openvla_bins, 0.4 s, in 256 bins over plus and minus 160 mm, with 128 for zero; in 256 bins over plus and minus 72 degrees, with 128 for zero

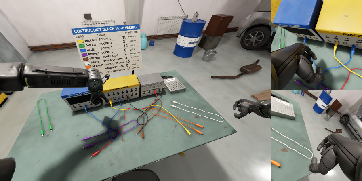R 488 109 473, -5 68 74, 50 -62 60, 13, tips 14 21 90, 14 58 92, 6 36 62, -8 34 55, -18 33 50. L -185 72 570, 43 71 56, 84 -9 -54, 14, tips 14 -21 90, 14 -58 91, 5 -37 62, -8 -33 56, -18 -33 50. Base. Head 0 46. Camera 603, 0 -69 -72

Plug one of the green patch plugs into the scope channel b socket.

128 128 128 128 128 128 42 128 128 128 128 128 128 128 128 128 128 128 128 128 128 128 61 161 117 125 159 170 42 128 128 128 128 128 128 128 128 128 128 128 128 128 128 128 128 128 128 128 128
